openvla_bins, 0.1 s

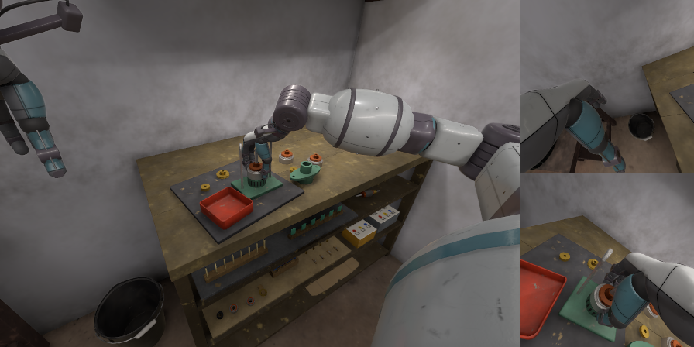R -9 -15 726, -1 84 54, -59 -44 68, 49, tips 21 20 153, 35 92 155, 8 88 154. L -361 -33 369, 0 85 53, 79 33 -52, 119, tips 22 14 152, 30 -130 154, 6 -130 154. Camera 449, 0 -85 -53

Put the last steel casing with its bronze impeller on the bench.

128 128 128 128 128 128 74 128 128 128 128 128 128 128 128 128 128 128 128 128 128 128 255 128 128 128 128 128 128 128 128 128
